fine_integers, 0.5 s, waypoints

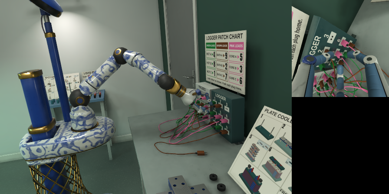R 705 -243 186, 78 -9 -62, -62 6 -78, 40, tips 0 -28 147, 25 14 147, -24 14 146. Base. Camera 257 -1191 547, 14 95 -26, 98 -18 -10
70502,-24328,18601,-16125,17853,-8733,4014,0,-2774,14669,2470,1416,14666,-2439,1375,14647,0,0,0

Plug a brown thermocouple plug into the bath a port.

58206,-34335,5402,-14170,20472,-9538,3969,0,-2770,14673,2435,1410,14658,-2402,1367,14637,7,3,1
